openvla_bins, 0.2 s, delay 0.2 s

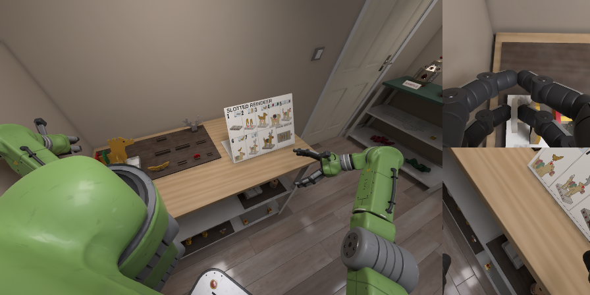R 329 86 667, -70 20 68, 19 -87 45, 126, tips 18 -74 147, 18 74 147, -18 74 147, -18 -74 147. L -607 -2 632, -29 5 96, 92 -27 29, 0, tips 19 7 146, 18 -6 146, -18 -11 146, -18 8 146. Base. Head 33 45. Camera 674, 0 -70 -71

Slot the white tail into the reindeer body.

128 128 128 128 128 128 255 128 128 128 128 128 128 128 128 128 128 128 128 128 131 131 128 128 128 0 128 128 128 128 128 128 128 128 128 128 128 128 128 128 128 128 128
